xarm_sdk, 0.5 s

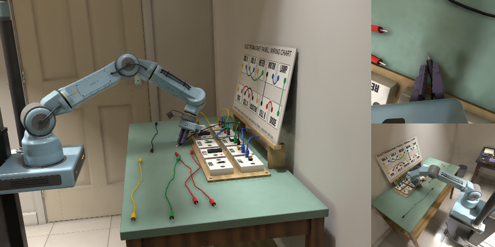R 614 88 822, -42 -25 -87, -53 85 2, 11. Base. Camera 468 -1476 1304, 11 96 -25, 99 -12 -6
arm.set_servo_cartesian([613.5, 88.4, 822.2, 179.0, -29.4, -147.4])
arm.set_gripper_position(133)
base.move(0.0, 0.0, 0.0)

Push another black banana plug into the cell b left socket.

arm.set_servo_cartesian([616.0, 81.8, 834.4, 179.0, -26.9, -147.4])
arm.set_gripper_position(0)
